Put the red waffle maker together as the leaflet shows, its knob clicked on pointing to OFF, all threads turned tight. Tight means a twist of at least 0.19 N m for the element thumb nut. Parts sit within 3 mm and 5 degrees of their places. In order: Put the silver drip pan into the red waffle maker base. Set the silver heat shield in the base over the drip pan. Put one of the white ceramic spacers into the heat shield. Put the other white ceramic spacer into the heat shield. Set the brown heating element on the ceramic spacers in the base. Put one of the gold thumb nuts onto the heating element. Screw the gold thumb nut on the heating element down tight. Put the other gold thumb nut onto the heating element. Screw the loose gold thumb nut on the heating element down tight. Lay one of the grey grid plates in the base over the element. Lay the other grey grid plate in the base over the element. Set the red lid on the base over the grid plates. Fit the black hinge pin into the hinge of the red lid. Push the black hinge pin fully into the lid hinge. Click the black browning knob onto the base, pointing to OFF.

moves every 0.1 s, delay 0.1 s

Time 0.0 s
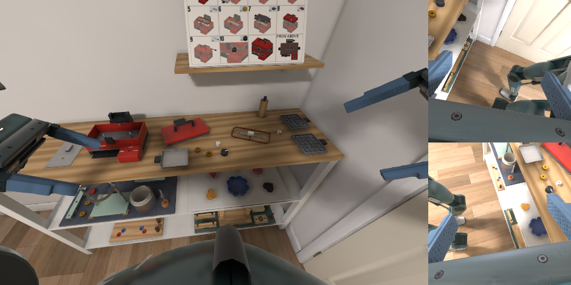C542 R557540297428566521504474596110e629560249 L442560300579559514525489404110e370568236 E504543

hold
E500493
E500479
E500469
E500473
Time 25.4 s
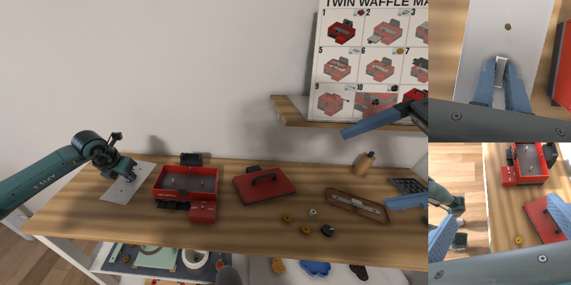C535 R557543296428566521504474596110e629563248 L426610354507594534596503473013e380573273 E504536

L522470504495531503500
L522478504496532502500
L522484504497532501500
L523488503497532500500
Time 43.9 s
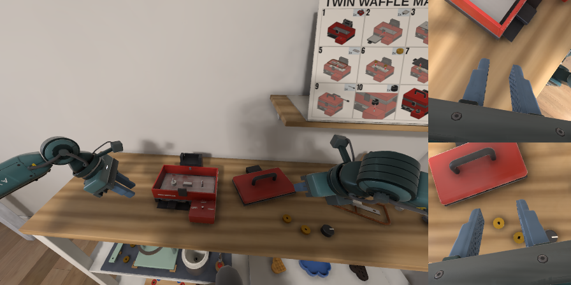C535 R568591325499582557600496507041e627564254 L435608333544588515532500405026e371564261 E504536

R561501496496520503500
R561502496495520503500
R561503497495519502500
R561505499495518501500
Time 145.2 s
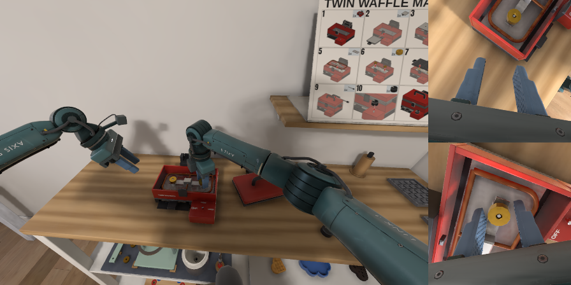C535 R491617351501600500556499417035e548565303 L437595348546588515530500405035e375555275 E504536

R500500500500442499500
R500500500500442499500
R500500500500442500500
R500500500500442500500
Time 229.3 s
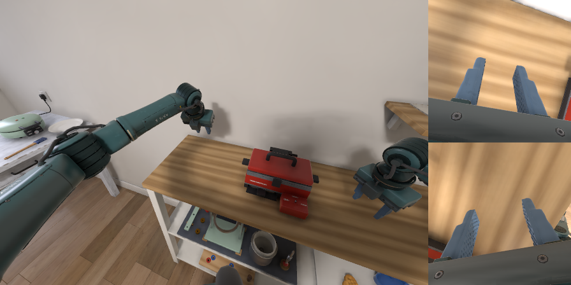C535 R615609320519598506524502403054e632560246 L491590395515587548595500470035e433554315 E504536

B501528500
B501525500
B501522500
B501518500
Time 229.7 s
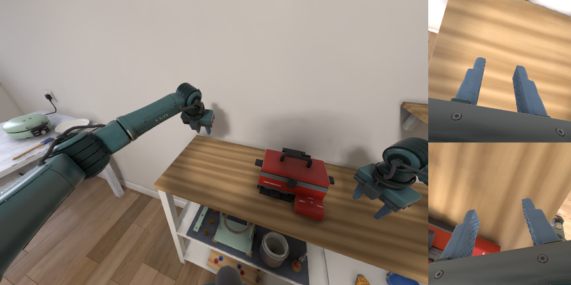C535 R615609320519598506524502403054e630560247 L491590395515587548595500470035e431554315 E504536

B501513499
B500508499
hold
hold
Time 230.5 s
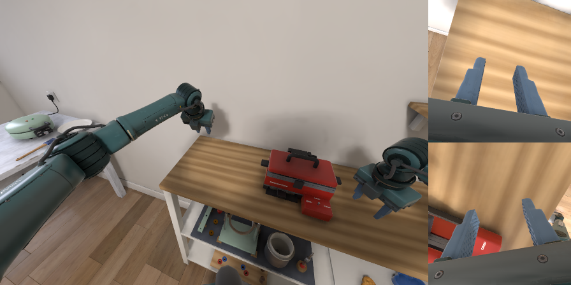C535 R615609320519598506524502403054e630560247 L491590395515587548595500470035e431554315 E504536

R532502486497517499500
R546503481496525498500
R554503477495530497500
R558503475495532495500
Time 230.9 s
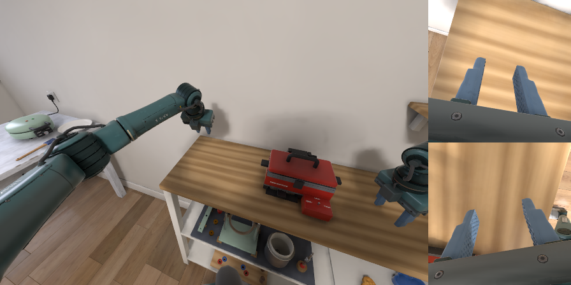C535 R630610313522598496495497400054e632557243 L491590395515587548595500470035e431554315 E504536

R558503475495532494500
R558503475496531492500
R559503476496531490500
R559503475496530489500
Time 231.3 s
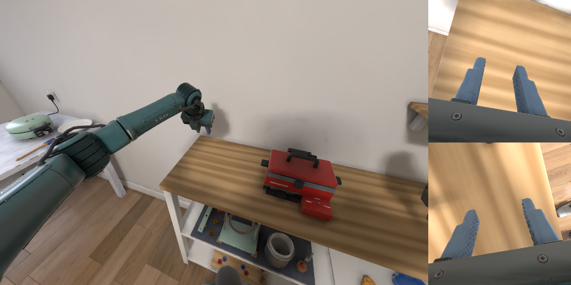C535 R655611302525594478448494415054e633555240 L491590395515587548595500470035e431554315 E504536

R555506477497528489500
R540513482498520491500
R524519489498511494500
R511514495
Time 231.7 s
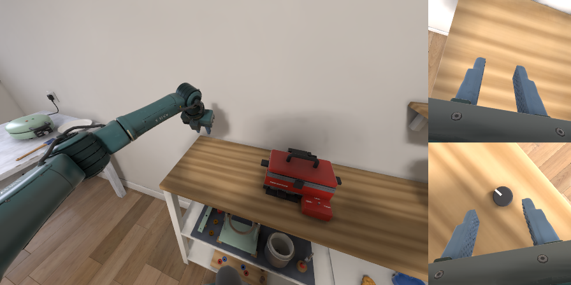C535 R675615292526590464421499439054e632557243 L491590395515587548595500470035e431554315 E504536

hold
hold
hold
R499512494501502499500
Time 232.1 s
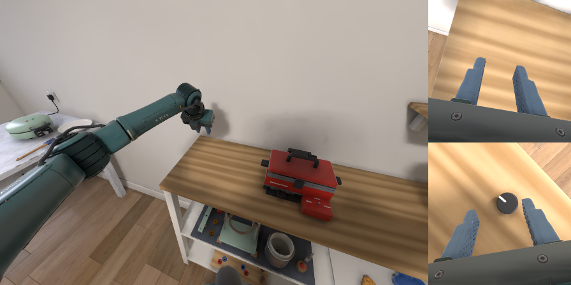C535 R677617292527589463420500440054e631559244 L491590395515587548595500470035e431554315 E504536

R498523488501505499500
R499526489
R501523494
R500514498
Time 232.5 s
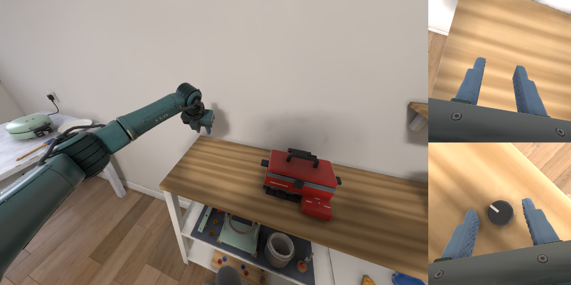C535 R677626288526589463417501444054e631560242 L491590395515587548595500470035e431554315 E504536

R500504500
hold
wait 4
R501499500
hold
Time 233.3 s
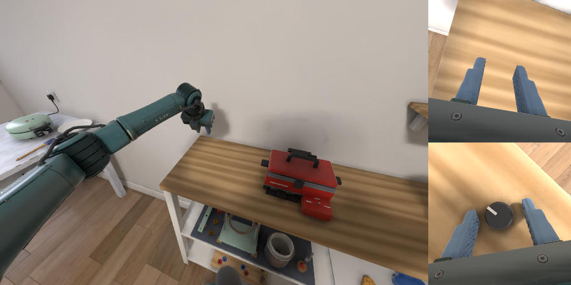C535 R677629287526589463417501444054e631561242 L491590395515587548595500470035e431554315 E504536

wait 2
R500500500500500500460
R500500500500500500460
R500500500500500500460
R500500500500500500460
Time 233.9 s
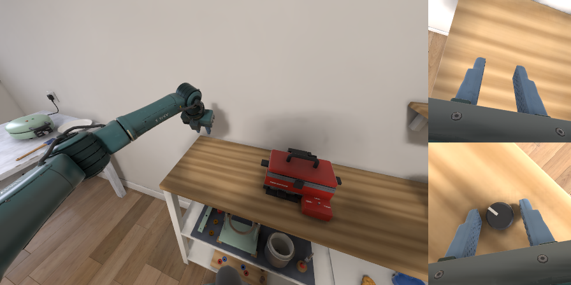C535 R677628287526589463417501444044e631561243 L491590395515587548595500470035e431554315 E504536

R500500500500500500465
hold
R497492501500499501500
R493479503499496503500
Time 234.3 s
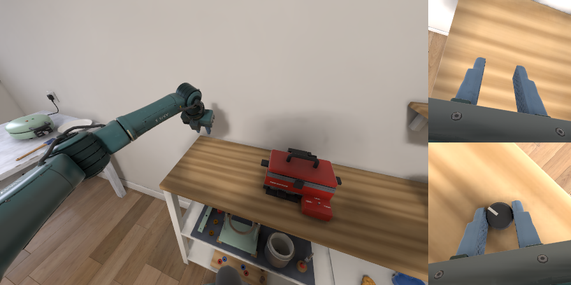C535 R677628287526589463417501444031e631561242 L491590395515587548595500470035e431554315 E504536

R484472507499489506500
R471474512499480511500
R462480515498473514500
R459484515499471515500
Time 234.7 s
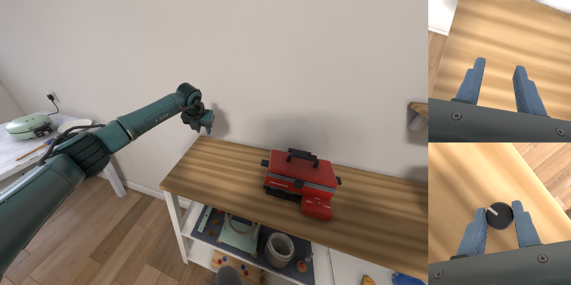C535 R670618291524591466429493430031e632556239 L491590395515587548595500470035e431554315 E504536

R458486514500471514500
R457488513501470514500
R457490511502470513500
R458492510503470512500
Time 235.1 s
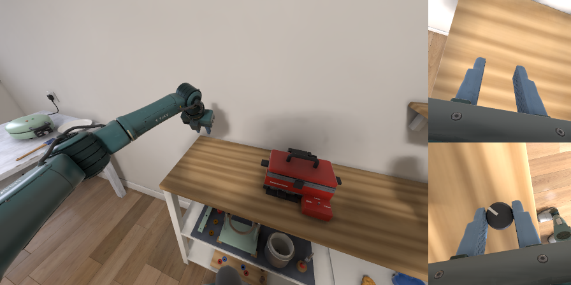C535 R652612297517595476469482407031e633553237 L491590395515587548595500470035e431554315 E504536

R457494509504470511500
R457495508505470510500
R456496507505469510500
R456498506506469509500
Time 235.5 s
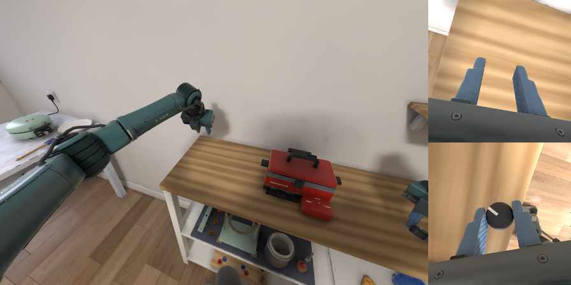C535 R631608302509599490524488404031e634549233 L491590395515587548595500470035e431554315 E504536

R457499505508470507500
R457500504509470506500
R459500506509469506500
R461501508509469505500
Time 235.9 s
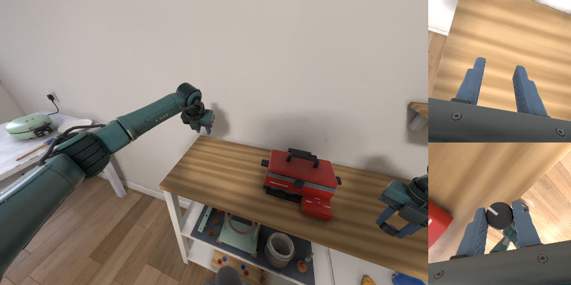C535 R614608304502600502561500421031e634547231 L491590395515587548595500470035e431554315 E504536

R464501510510470503500
R468501513511470501500
R472501516512470500500
R475501519512470500500
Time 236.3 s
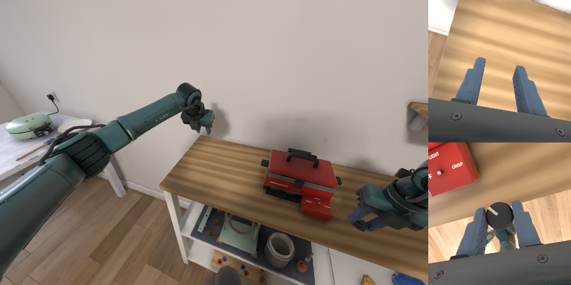C535 R598609309494599516590512459031e634549233 L491590395515587548595500470035e431554315 E504536

R480501522513470499500
R484501525514470497500
R489502528514471496500e497511511
R494502532514472495500e496512513
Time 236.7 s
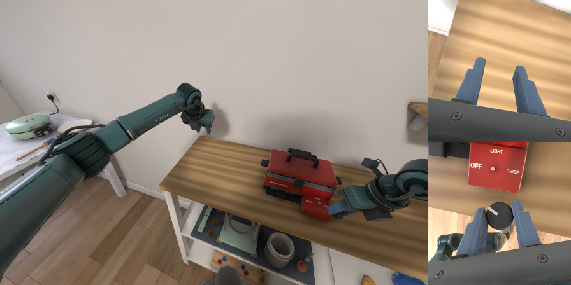C535 R589609318486594529599513506031e633555237 L491590395515587548595500470035e431554315 E504536

R497505530513476495500e496513511
R499512522509482496500e496512509
R500512513506490497500
R500506506503496499500
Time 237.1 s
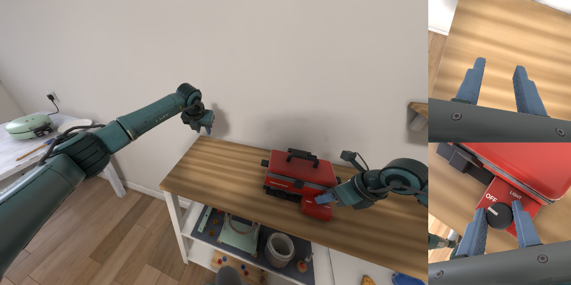C535 R587612331479590539591502542031e631560242 L491590395515587548595500470035e431554315 E504536

hold
hold
R501500499
R501502499
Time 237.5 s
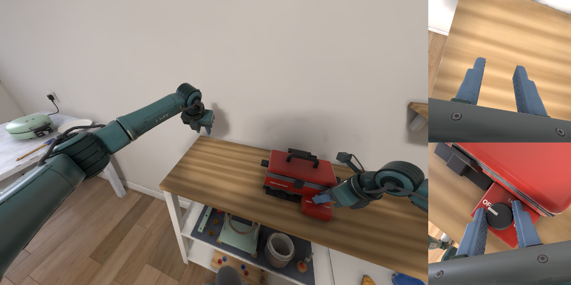C535 R587614332479589541589500545031e631561242 L491590395515587548595500470035e431554315 E504536

R502504498499499499500
R502505498
R501505499
R500505499
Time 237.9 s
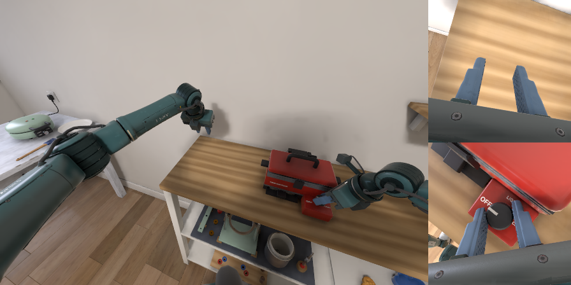C535 R588615331479589540589500546031e631561242 L491590395515587548595500470035e431554315 E504536

R500505500
R500505500
R500505500
hold
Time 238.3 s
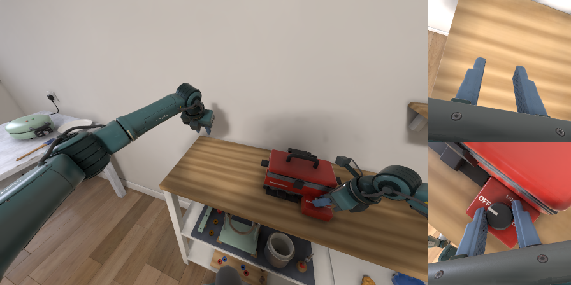C535 R588618331479589540589500546031e631562242 L491590395515587548595500470035e431554315 E504536

R500501500
hold
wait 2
R500502500
R500504500
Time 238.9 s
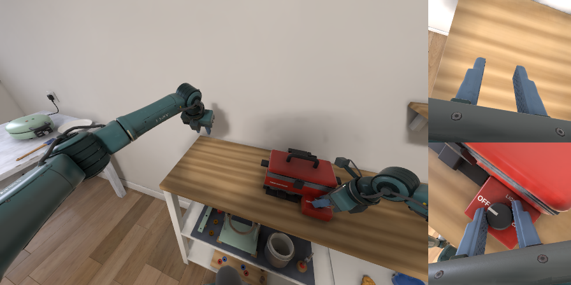C535 R588619331479589540589500546031e631562242 L491590395515587548595500470035e431554315 E504536

R500506499
R500508499499500500500
R500510499
R500512499
R500514499
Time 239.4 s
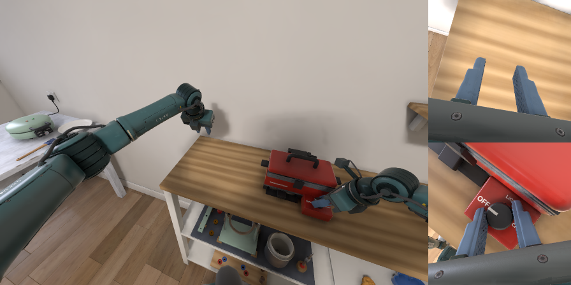C535 R588619332479589540589500546031e631562242 L491590395515587548595500470035e431554315 E504536

R500516499
R500518499
R500520499
R500522499
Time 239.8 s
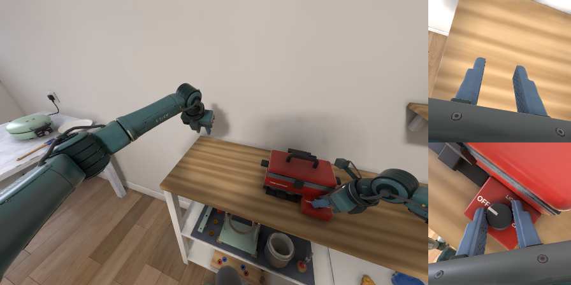C535 R588619332479589541589499546031e631563242 L491590395515586548595500470035e431554316 E504536

R500523499
R501502501499500500500
R501502500498500500500
hold
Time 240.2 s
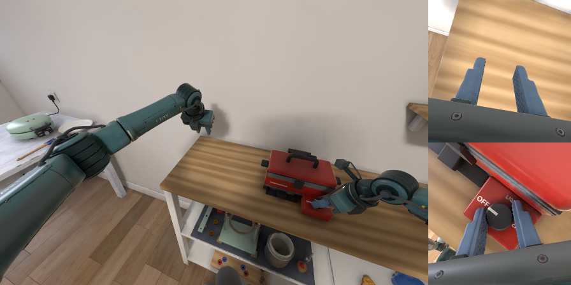C535 R588619332479588542589499546031e631562242 L491590395515587548595500470035e431554315 E504536

hold
hold
hold
R501501499498500500500
hold
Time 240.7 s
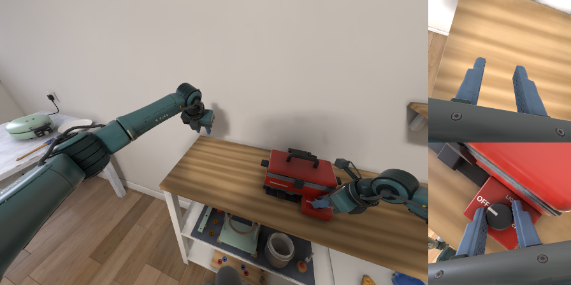C535 R588619332479589541588499547031e631562242 L491590395515587548595500470035e431554315 E504536

R501500499 L500501500
hold
hold
hold
R501499499
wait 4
R500500500500500500500
hold
hold
hold
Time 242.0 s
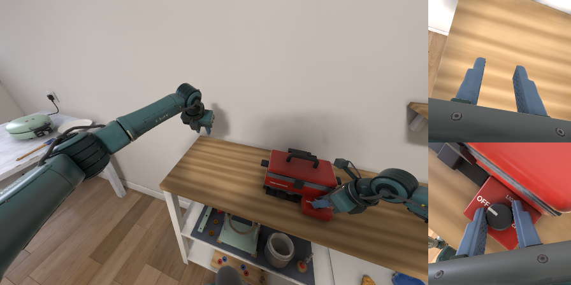C535 R588619332479589540588500547031e631563242 L491590395515587548595500470035e431554315 E504536

R500500500500500500510
R500500500500500500509
hold
hold
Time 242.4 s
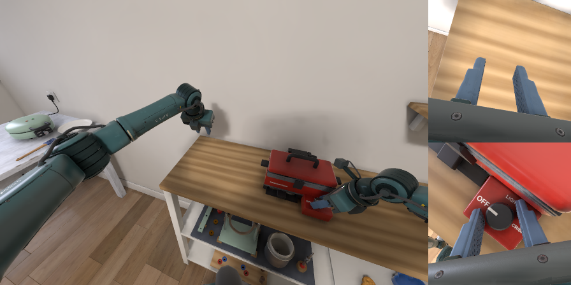C535 R588619332479589540588499547040e631563242 L491590395515587548595500470035e431554315 E504536

R501494498499500500500
R503481495
R504468489499501500500
R505460477
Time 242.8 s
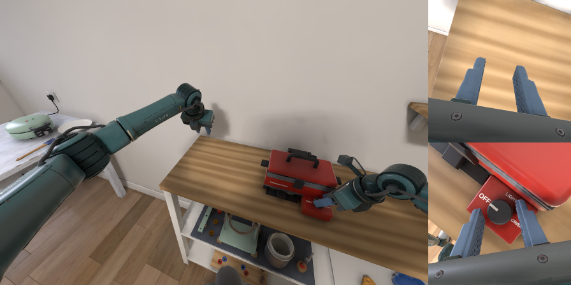C535 R589614330479590539589500547040e631561241 L491590395515587548595500470035e431554315 E504536

R505455469
R503453466
R500451473
R497450488
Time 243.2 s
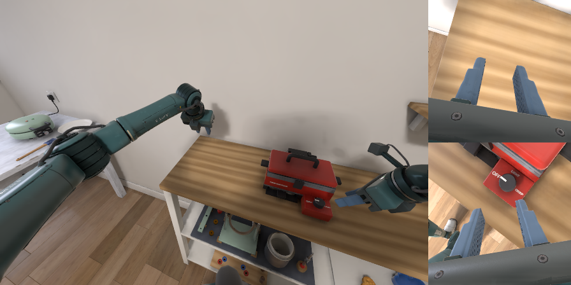C535 R590594317480590539589500546040e634544230 L491590395515587548595500470035e431554315 E504536

R500457502
R512476510
R518492511
R512499507
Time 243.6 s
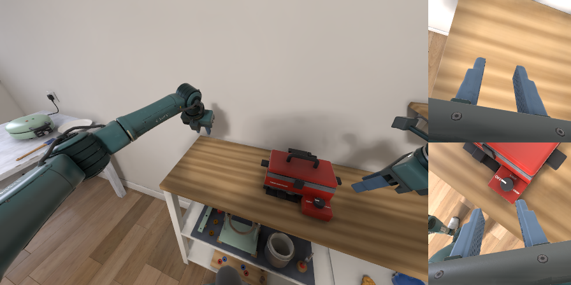C535 R593579318479590539589500546040e634541228 L491590395515587548595500470035e431554315 E504536

hold
hold
R500500500
hold
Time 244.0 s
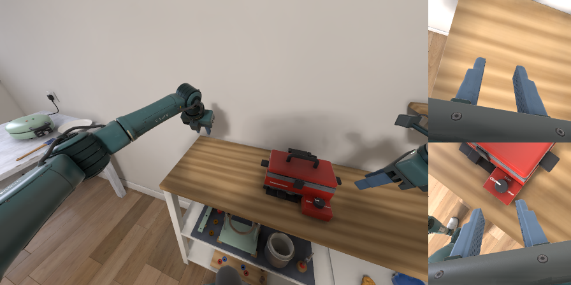C535 R595579319479590539589500546040e634542229 L491590395515587548595500470035e431554315 E504536

hold
hold
hold
hold
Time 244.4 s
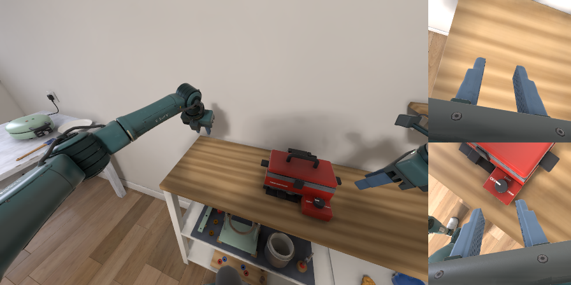C535 R595579319479590539589500546040e634542229 L491590395515587548595500470035e431554315 E504536

hold
